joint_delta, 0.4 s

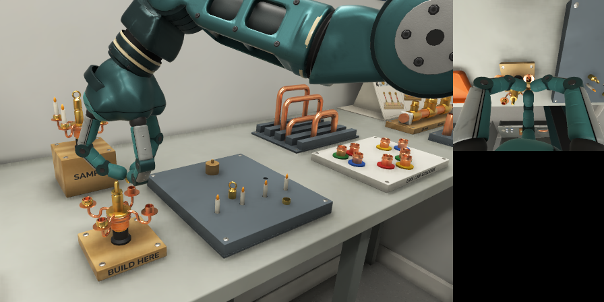R joints -9 20 83 23 -70 143, 538 117 75, 1 0 -100, -71 -71 0, 9, tips 0 -13 137, 11 6 136, -11 6 136. Torso joints 825. Camera 164 362 286, 60 -72 -36, -76 -65 4

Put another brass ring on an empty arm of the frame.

R502501487503511494491t500502497i496497497m503497498
